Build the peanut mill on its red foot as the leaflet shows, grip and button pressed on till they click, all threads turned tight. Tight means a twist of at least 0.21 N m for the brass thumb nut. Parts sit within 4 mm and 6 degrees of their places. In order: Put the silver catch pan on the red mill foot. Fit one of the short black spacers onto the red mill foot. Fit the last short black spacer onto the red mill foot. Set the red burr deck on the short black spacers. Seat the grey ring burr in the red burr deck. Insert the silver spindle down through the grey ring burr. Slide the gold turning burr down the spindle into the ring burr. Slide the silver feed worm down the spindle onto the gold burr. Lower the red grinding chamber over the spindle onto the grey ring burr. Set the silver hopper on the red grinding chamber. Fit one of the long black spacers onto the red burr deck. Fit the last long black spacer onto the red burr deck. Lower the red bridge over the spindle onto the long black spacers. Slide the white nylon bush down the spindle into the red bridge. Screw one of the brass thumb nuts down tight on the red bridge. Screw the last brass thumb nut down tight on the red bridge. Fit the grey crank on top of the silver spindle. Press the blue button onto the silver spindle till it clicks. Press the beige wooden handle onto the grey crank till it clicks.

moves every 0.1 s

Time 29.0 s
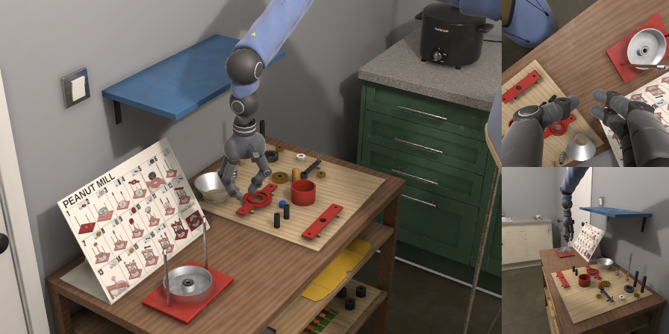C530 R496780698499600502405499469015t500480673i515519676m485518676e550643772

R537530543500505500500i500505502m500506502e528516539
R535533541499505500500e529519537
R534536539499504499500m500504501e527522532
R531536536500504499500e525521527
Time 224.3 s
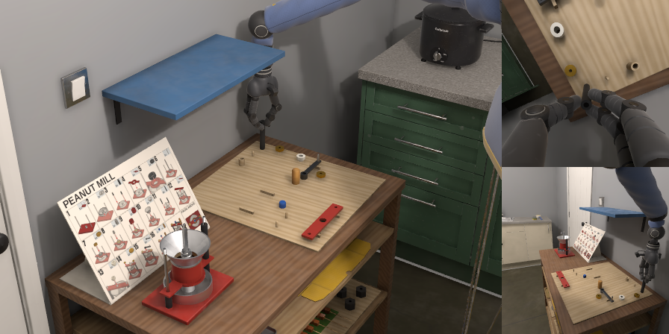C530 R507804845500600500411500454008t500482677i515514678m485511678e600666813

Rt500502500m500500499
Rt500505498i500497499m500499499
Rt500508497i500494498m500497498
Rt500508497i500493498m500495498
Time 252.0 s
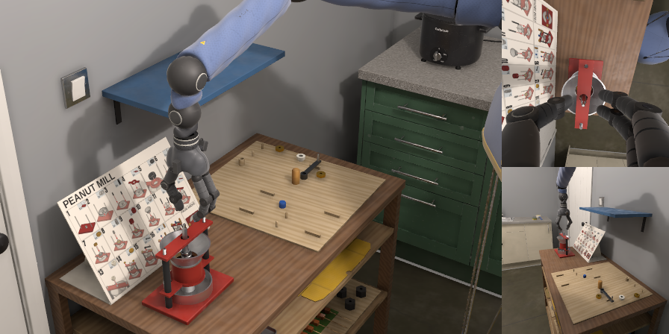C530 R461767658499600499586500448039t500469675i515531677m485530677e531644735

R539501540501494502500t500497501i500501501m500502501e520493547
R542502542501494502500i500502501
R543503544501494503500t500495502
R542503544502493503500
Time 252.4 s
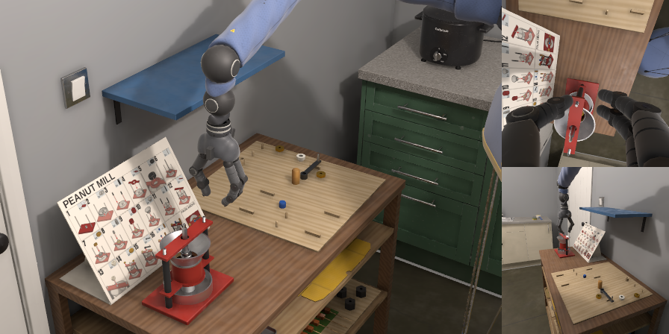C530 R479768677495600500590505457042t500467676i515532678m485532678e541641758

R543504545503493503500
R542504545503494503500e534498547
R542504546503494504500e536498545
R541505546504494504500e538501544
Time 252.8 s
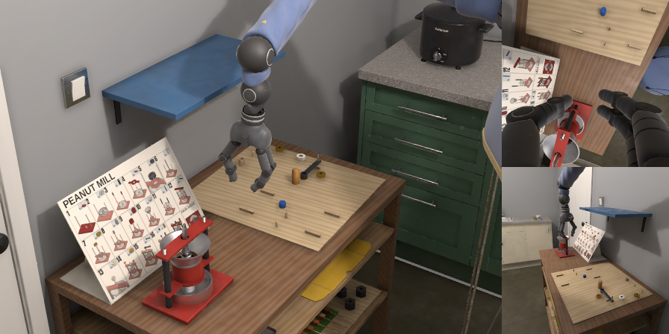C530 R497771698488599503593512466043t500466676i515532678m485532678e556640779

R540506547505494503500e538503540
R539506548505494503500e540504538
R537505548505493503500e544504538
R536506549506493502500
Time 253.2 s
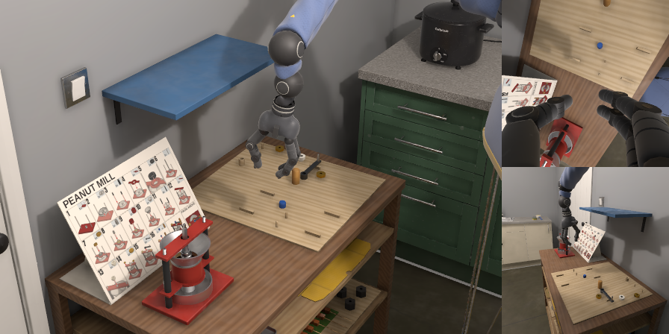C530 R511773717483598508595519475043t500466676i515532678m485532678e574641797

R536507550506494501500
R533506551506494500500e548507532
R532508553506493499500e550508530
R529509554506493499500e553509528
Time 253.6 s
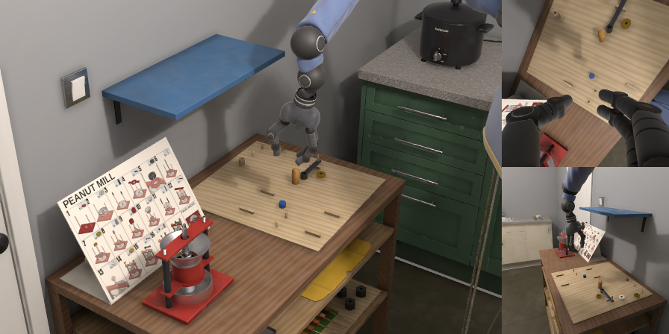C530 R527777744480597514597522489043t500466676i515532678m485532678e595644812

R527510555505494498500e553509525
R523509555504494497500e554507521
R520509557502493496500e553508520
R517510558501493495500
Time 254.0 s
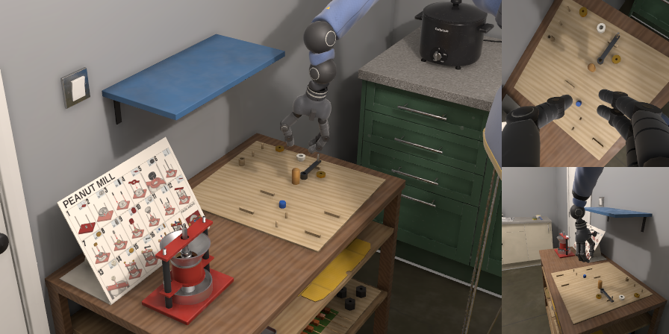C530 R537782769482597517598518500043t500466676i515532678m485532678e619648823

R513512559500493495500
R510515558499493494500
R506516559497493494500
R502518558495493494500
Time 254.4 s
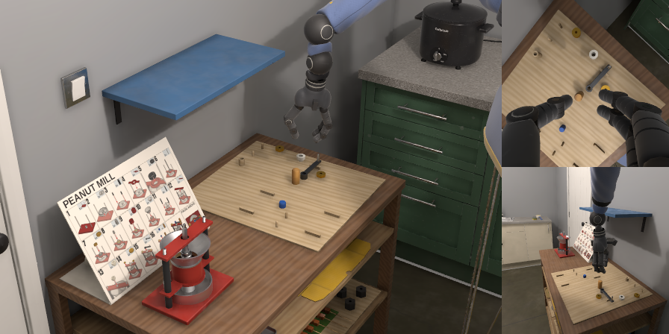C530 R541790795489599512599509511043t500466676i515532678m485532678e634651827

R499522557494493494500e494501500
R496527553494494494500
R493531543495495495500
R494535531496496496500
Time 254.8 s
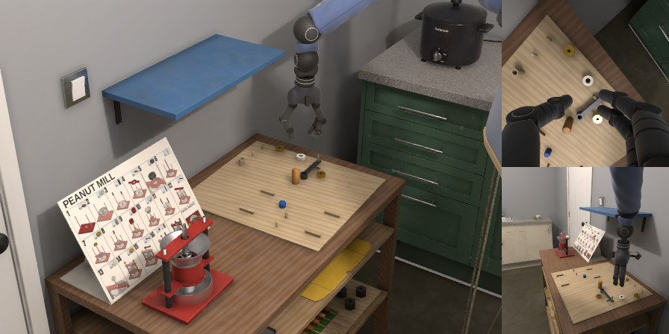C530 R539802819499600502598501519043t500466676i515532678m485532678e628652825

R496530516
R499522505500499500500e486514495
R502510499
R502502498
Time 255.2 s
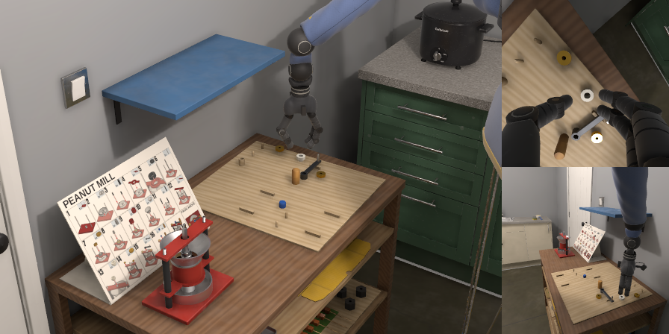C530 R538813823501600500598499522043t500466676i515532678m485532678e622656823

hold
hold
hold
R502506498e495507498
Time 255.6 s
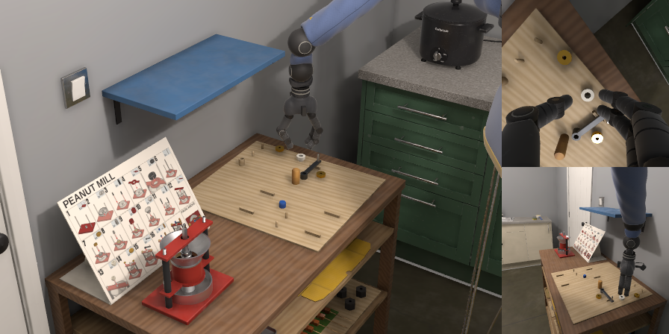C530 R538813823500600500598500522043t500466676i515532678m485532678e622656823

R503514497e496515498
R503519497e491515496
R502520497
R501517498
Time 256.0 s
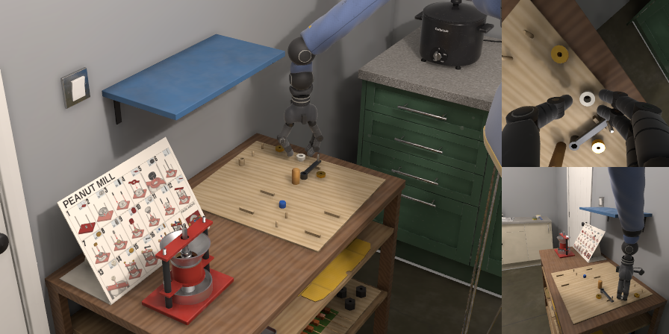C530 R538821823501600500598499522043t500466676i515532678m485532678e619661822

R502513499
R501505499
hold
R502500499
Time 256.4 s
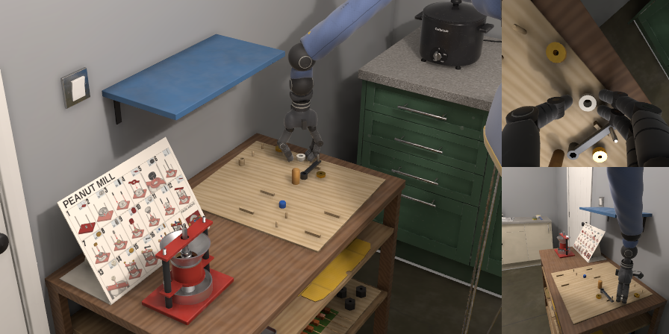C530 R538825822500600500598500522043t500466676i515532678m485532678e617663822

hold
R501499499t500504500i500496500m500496500
R501497499
R501494499t500505500i500496500m500495500
